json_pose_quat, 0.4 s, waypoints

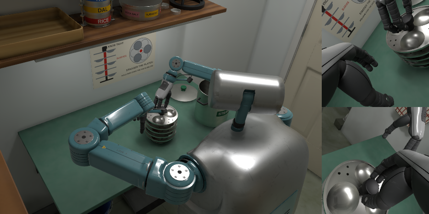R 554 -82 182, 0 0 -100, -25 97 0, 38, tips 15 20 124, 21 73 125, 4 73 125. L 511 79 192, 0 1 -100, -94 34 0, 70, tips 15 -5 124, 21 -89 126, 4 -89 125. Base. Camera -270 620 1042, 60 -51 -62, -61 -79 6
{"right": {"position": [0.554, -0.082, 0.182], "rotation": [0.000, 0.125, -0.992, -0.002], "gripper": 0.038, "thumb": [0.015, 0.020, 0.124], "index": [0.021, 0.073, 0.125], "middle": [0.004, 0.073, 0.125]}, "left": {"position": [0.511, 0.079, 0.192], "rotation": [0.002, -0.575, 0.818, 0.002], "gripper": 0.070, "thumb": [0.015, -0.005, 0.124], "index": [0.021, -0.089, 0.126], "middle": [0.004, -0.089, 0.125]}, "base": [0.000, 0.000, 0.000]}

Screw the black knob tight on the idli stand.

{"right": {"position": [0.554, -0.082, 0.181], "rotation": [0.000, 0.123, -0.992, 0.000], "gripper": 0.028, "thumb": [0.015, 0.025, 0.124], "index": [0.021, 0.069, 0.125], "middle": [0.004, 0.070, 0.125]}, "left": {"thumb": [0.015, -0.004, 0.124], "index": [0.021, -0.090, 0.126]}}
